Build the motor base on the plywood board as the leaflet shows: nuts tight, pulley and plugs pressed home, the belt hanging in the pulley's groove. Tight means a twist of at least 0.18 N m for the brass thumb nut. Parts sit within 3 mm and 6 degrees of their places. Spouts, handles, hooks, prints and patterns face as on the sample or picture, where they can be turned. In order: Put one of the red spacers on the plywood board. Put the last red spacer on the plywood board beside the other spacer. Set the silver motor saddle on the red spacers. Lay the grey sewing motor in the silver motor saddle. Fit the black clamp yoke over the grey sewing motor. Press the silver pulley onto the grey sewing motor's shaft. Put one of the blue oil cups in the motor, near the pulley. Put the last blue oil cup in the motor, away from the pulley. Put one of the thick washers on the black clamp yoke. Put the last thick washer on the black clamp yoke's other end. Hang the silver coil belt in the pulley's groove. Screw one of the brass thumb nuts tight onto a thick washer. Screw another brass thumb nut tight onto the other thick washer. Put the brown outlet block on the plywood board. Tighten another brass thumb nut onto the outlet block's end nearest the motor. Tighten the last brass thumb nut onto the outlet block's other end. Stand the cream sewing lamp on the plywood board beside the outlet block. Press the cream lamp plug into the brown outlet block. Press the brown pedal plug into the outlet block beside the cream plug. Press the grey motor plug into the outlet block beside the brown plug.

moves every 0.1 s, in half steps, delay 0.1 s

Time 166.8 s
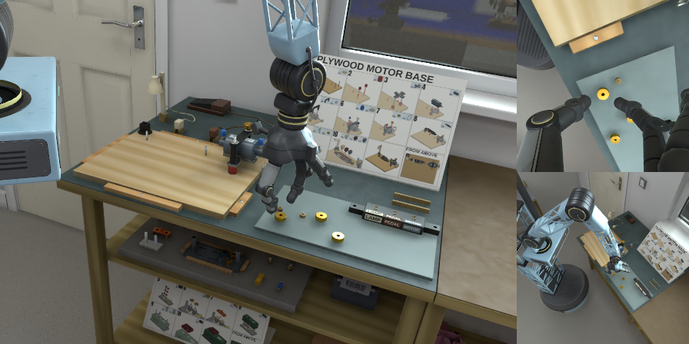C528 R526640480500600500569500572039t500468676i530624657m500530678r470624657e490464454

R500532500
R500530500
R499526498
R499520498
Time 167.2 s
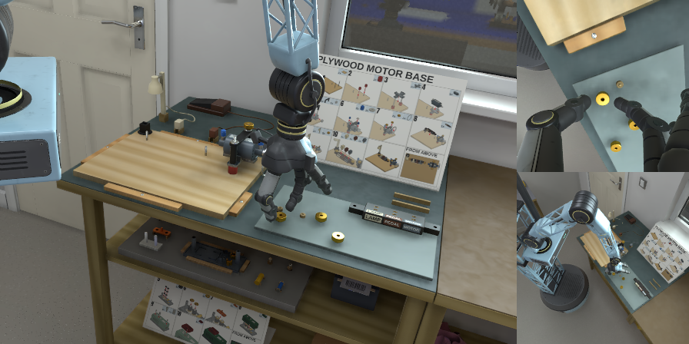C528 R526646480500600500569500572039t500468676i530624657m500530678r470624657e493468457

hold
R500502500
hold
hold
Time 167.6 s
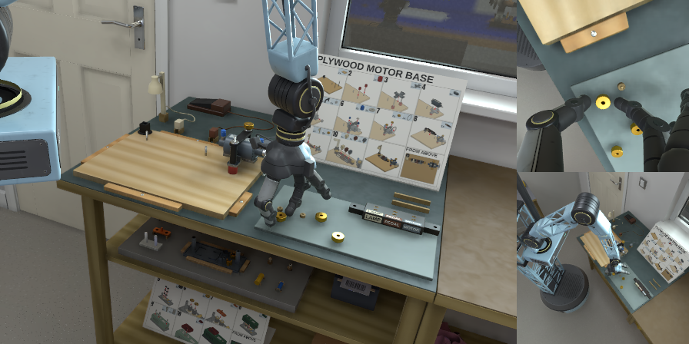C528 R526649479500600500569500572039t500468676i530624657m500530678r470624657e495470458

Rt500503500m500497500
Rt500504500m500495500
Rt500504500
Rt500504500m500495500
Rt500504500m500495500
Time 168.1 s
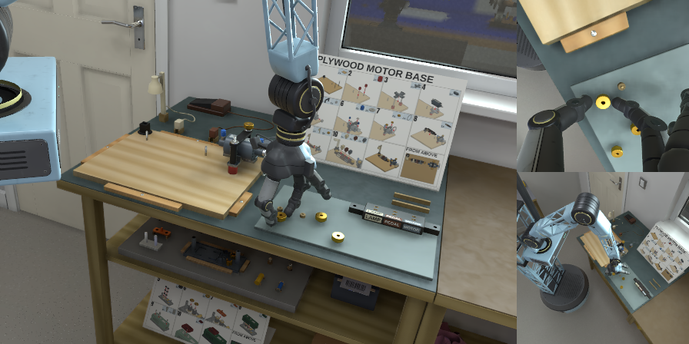C528 R526649479500600500569500572032t500470676i530624657m500525678r470624657e495470458

Rt500504500m500495500
Rt500505500m500495500
Rm500495500
Rt500501500m500499500
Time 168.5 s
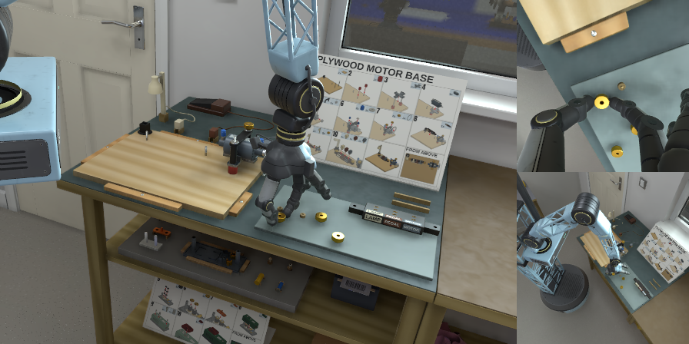C528 R526649479500600500569500572024t500474676i530624657m500520678r470624657e495470458

Rt500506498i500498502m500490496r500498502
Rt500513495i500495505m500479491r500494505
Rt500519493i500493506m500472487r500493506
R498492505i500492506r500492506
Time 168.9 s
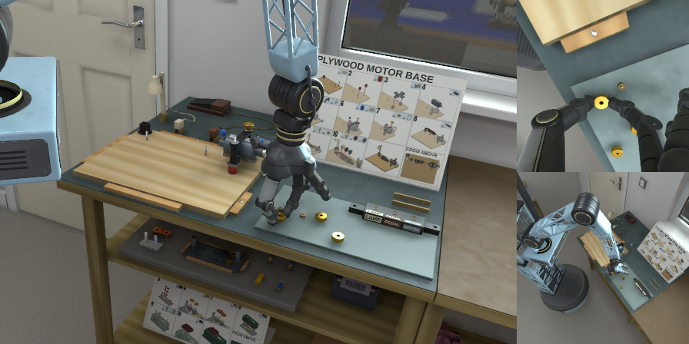C528 R526649479500600500569500572020t500475675i530622660m500518677r470621660e495470458

R494476511t500519493i500492506r500492506
R483462526500502500500i500492506r500492506
R467454552500504500500i500492505r500492505
R458450571500506500500i500492505r500492505
